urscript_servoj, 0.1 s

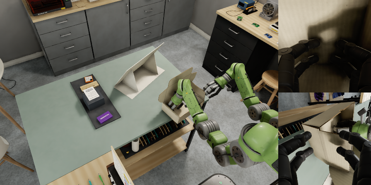R joints 15 11 39 66 113 -145 -17, 561 -127 973, 10 77 -63, 7 63 78, 51, tips 18 -32 147, 18 35 146, -18 32 146, -18 -32 146. L joints -13 22 42 40 38 -120 -34, 633 85 876, 13 3 -99, -5 100 3, 30, tips 18 30 143, 18 -16 142, -18 -19 143, -18 19 143. Torso joints 696. Base. Camera -26 791 2075, 57 -35 -75, -52 -86 1
servoj([0.2637, 0.1865, 0.6740, 1.1465, 1.9791, -2.5293, -0.2990]) # right
rq_move(151) # right
set_thumb([0.018, -0.032, 0.147]) # right
set_index([0.018, 0.035, 0.146]) # right
set_middle([-0.018, 0.032, 0.146]) # right
set_ring([-0.018, -0.032, 0.146]) # right
servoj([-0.2282, 0.3919, 0.7310, 0.6914, 0.6560, -2.0988, -0.5878]) # left
rq_move(194) # left
set_thumb([0.018, 0.030, 0.143]) # left
set_index([0.018, -0.016, 0.142]) # left
set_middle([-0.018, -0.019, 0.143]) # left
set_ring([-0.018, 0.019, 0.143]) # left
set_torso([0.696])
set_base([0.000, 0.000, 0.0000])

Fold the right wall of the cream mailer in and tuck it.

servoj([0.2630, 0.1937, 0.6653, 1.1427, 1.9700, -2.5187, -0.3061]) # right
rq_move(147) # right
set_index([0.018, 0.037, 0.147]) # right
set_middle([-0.018, 0.033, 0.146]) # right
servoj([-0.2209, 0.3730, 0.7056, 0.7057, 0.6523, -2.0452, -0.6141]) # left
rq_move(113) # left
set_thumb([0.019, 0.045, 0.148]) # left
set_index([0.018, -0.045, 0.146]) # left
set_middle([-0.018, -0.041, 0.146]) # left
set_ring([-0.018, 0.041, 0.146]) # left
set_torso([0.695])
set_base([0.000, 0.000, -0.0010])
